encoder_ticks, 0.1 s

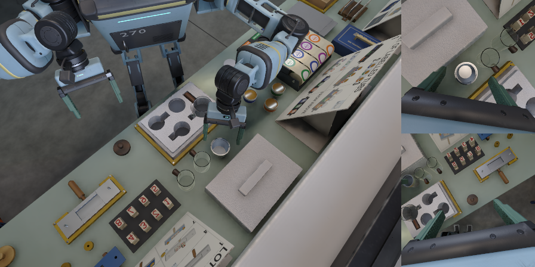R joints 123 49 -63 131 -94 103 69, 446 -187 237, 41 7 -91, 18 -98 0, 110. L joints 113 39 -76 103 -109 82 40, 585 145 112, 34 -16 -93, -40 -92 1, 96. Torso joints 341. Base. Camera 878 -17 818, -42 13 -90, 27 96 1
3449,2602,1329,3540,975,3217,2831,110,3328,2487,1183,3223,810,2981,2502,96,341,0,0,2048

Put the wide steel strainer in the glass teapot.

3449,2603,1329,3541,976,3216,2831,110,3316,2481,1178,3202,791,2964,2502,96,341,0,0,2048
